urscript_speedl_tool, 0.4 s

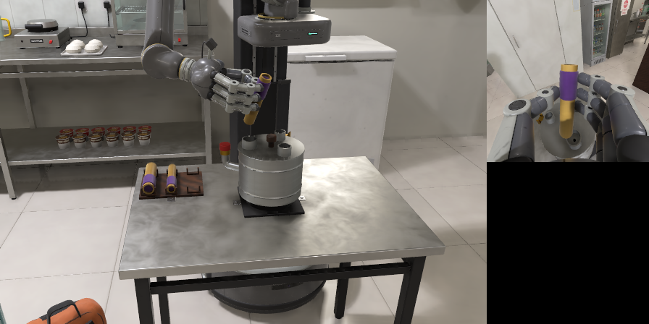R 33 330 1104, 94 23 -27, -32 21 -93, 28, tips 0 -26 176, 30 25 178, 0 25 178, -30 23 178. Camera 663, 0 43 90, 100 0 0

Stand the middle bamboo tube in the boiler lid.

speedl(in_tool([0.020, 0.028, 0.141, 0.60, 0.60, -0.42]), a=5)
rq_move(233)
set_thumb([0.000, 0.000, 0.000])
set_index([0.000, 0.000, 0.000])
set_middle([0.000, 0.000, 0.000])
set_ring([0.000, 0.000, 0.000])
